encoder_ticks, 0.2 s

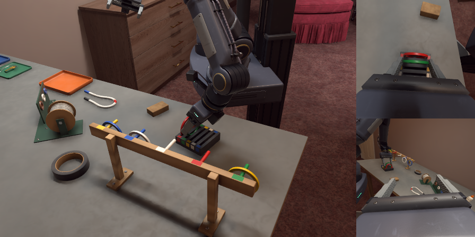R joints 22 20 14 112 66 71 29, 430 -76 273, 12 99 -11, 93 -8 36, 110. L joints 9 30 -80 118 54 73 14, 232 434 57, 36 -39 -84, -74 -67 0, 69. Torso joints 461. Camera 322 1131 580, -5 -81 -58, -99 10 -6
2296,2274,2210,3323,2794,2850,2373,110,2153,2384,1138,3394,2661,2874,2212,69,461

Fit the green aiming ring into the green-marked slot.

2296,2275,2210,3323,2794,2850,2372,110,2175,2403,1155,3397,2681,2871,2192,59,462
